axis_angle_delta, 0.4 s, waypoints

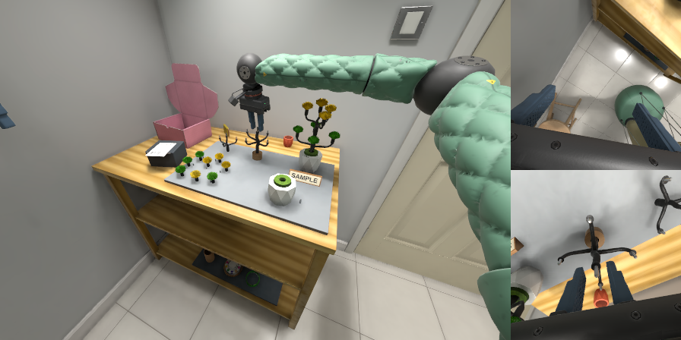R 824 8 162, 13 -11 -99, 64 77 -1, 31. L 520 632 284, 0 0 -100, 0 -100 0, 110. Base. Head 1 35. Camera 148 6 421, 82 1 -57, 1 -100 0

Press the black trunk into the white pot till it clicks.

right position: 0.1 0.0 -0.6; rotation: -0.13 -0.99 0.02 0.5; gripper: 0.0
left position: 0.0 0.0 0.0; rotation: 0.55 -0.83 -0.03 0.1
base: 0.0 0.0 0.0
